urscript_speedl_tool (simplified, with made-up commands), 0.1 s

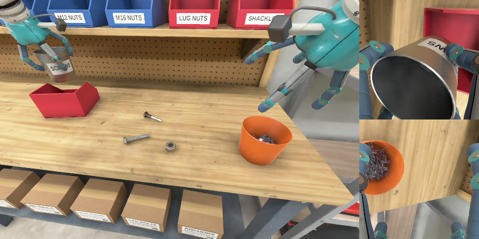R 195 107 265, -6 83 55, 65 -38 65, 126, tips 0 -73 123, 73 0 123, 0 73 123, -73 0 123. L -394 125 483, -4 90 44, 76 31 -57, 76, tips 0 46 123, 46 0 123, 0 -43 123, -44 0 123. Camera 292, 0 60 80, 100 0 0

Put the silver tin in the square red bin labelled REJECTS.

right: speedl(in_tool([0.000, 0.000, 0.000, 0.00, 0.00, 0.00]), a=5)
right: rq_move(1)
right: set_thumb([0.000, 0.000, 0.000])
right: set_index([0.000, 0.000, 0.000])
right: set_middle([0.000, 0.000, 0.000])
right: set_ring([0.000, 0.000, 0.000])
left: speedl(in_tool([-0.009, 0.008, 0.024, 0.00, 0.00, 0.00]), a=5)
left: rq_move(132)
left: set_thumb([0.000, 0.000, 0.000])
left: set_index([0.000, 0.000, 0.000])
left: set_middle([0.000, 0.009, -0.009])
left: set_ring([0.000, 0.000, 0.000])
